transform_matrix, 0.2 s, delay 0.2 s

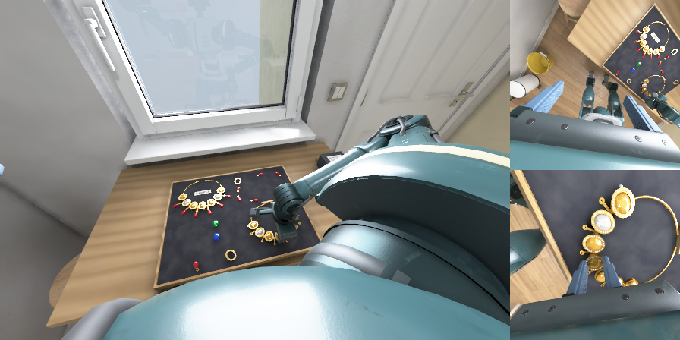R 243 -285 842, 1 -1 -100, 88 -48 1, 26. L 387 152 1276, 0 0 -100, 0 -100 0, 110. Base. Head -39 44. Camera 91 -51 1404, 56 -46 -69, -63 -77 0
right matrix: 0.477 0.879 0.007 0.243 0.879 -0.477 -0.011 -0.285 -0.006 0.012 -1.000 0.842; gripper: 0.026
left matrix: 1.000 0.001 0.003 0.387 0.001 -1.000 -0.001 0.152 0.003 0.001 -1.000 1.276; gripper: 0.110
base: 0.000 0.000 0.000
head: -0.687 0.767

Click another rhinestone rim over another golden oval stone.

right matrix: 0.480 0.877 0.008 0.243 0.877 -0.480 -0.011 -0.285 -0.006 0.012 -1.000 0.845; gripper: 0.027
left matrix: 1.000 0.001 0.001 0.389 0.001 -1.000 0.000 0.150 0.001 0.000 -1.000 1.276
base: 0.000 0.000 0.001
head: -0.685 0.766
